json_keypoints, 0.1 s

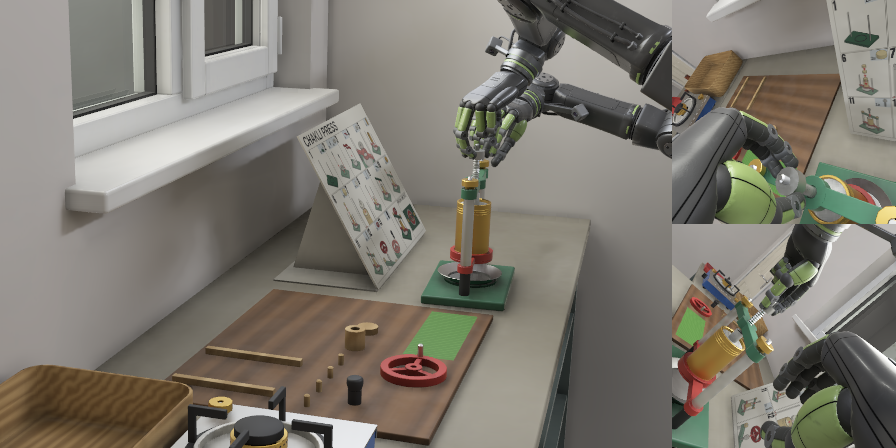R 553 -134 207, 11 59 -80, -15 80 58, 30, tips 15 25 124, 21 69 125, 4 70 125, -12 70 122, -28 72 109. L 487 51 250, 2 4 -100, -37 -93 -5, 20, tips 15 -29 125, 24 -64 125, 6 -64 125, -10 -43 56, -22 -42 51. Base. Camera -394 1657 588, 57 -78 -25, -80 -60 2
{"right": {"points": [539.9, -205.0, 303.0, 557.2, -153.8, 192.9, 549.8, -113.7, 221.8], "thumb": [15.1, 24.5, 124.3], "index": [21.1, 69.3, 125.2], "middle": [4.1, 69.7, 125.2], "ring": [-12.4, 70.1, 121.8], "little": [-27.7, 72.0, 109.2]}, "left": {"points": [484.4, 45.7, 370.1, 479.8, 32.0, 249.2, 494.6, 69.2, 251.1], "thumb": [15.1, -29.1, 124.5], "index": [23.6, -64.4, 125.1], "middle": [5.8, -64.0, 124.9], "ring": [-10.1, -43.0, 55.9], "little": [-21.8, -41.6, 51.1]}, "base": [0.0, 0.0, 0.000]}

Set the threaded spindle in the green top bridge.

{"right": {"points": [540.1, -205.4, 302.7, 557.4, -154.5, 192.5, 550.0, -114.0, 221.6], "thumb": [15.1, 24.7, 124.3], "index": [21.2, 70.0, 125.0], "middle": [4.4, 69.9, 125.0], "ring": [-12.5, 70.0, 121.8], "little": [-27.7, 71.9, 109.2]}, "left": {"points": [483.6, 47.1, 370.3, 479.8, 41.4, 249.8, 495.6, 60.8, 251.0], "thumb": [15.3, -42.3, 121.0], "index": [22.6, -58.4, 123.1], "middle": [5.8, -56.0, 121.9], "ring": [-10.2, -43.3, 55.7], "little": [-21.2, -40.9, 51.3]}}
